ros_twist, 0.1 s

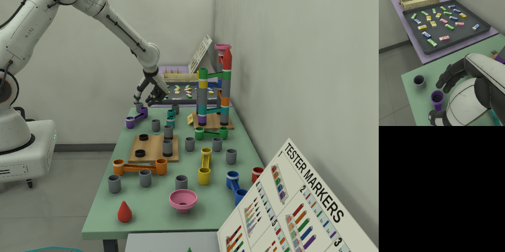R 547 446 91, -44 29 -85, 83 49 -26, 53, tips 22 29 177, 34 104 178, 9 104 178, -14 57 94, -31 56 85. Base. Camera 360 -988 556, 26 89 -38, 96 -28 0

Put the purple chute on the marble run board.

twist: {linear: {x: -0.021, y: -0.024, z: 0.007}, angular: {x: -0.41, y: -0.12, z: -0.54}}
gripper: {position: 0.053}
thumb: {thumb_x: 0.000, thumb_y: 0.000, thumb_z: 0.000}
index: {index_x: 0.000, index_y: 0.000, index_z: 0.000}
middle: {middle_x: 0.000, middle_y: 0.000, middle_z: 0.000}
ring: {ring_x: 0.000, ring_y: 0.000, ring_z: 0.000}
little: {little_x: 0.000, little_y: 0.000, little_z: 0.000}
cmd_vel: {linear: {x: 0.000, y: 0.000}, angular: {z: 0.00}}
